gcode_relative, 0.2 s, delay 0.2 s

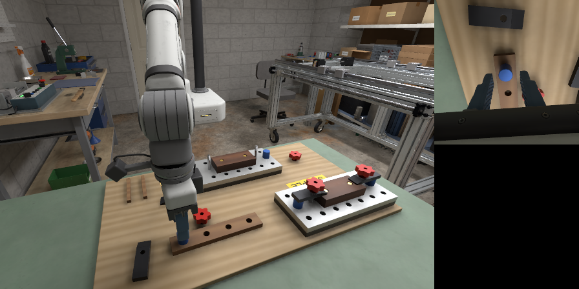R 736 -90 70, -1 0 -100, -100 -5 1, 38. Base. Camera 1048 -112 404, -84 26 -47, 30 95 -1

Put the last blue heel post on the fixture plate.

G91 G1 X0.8 Y0.6 Z-12.0
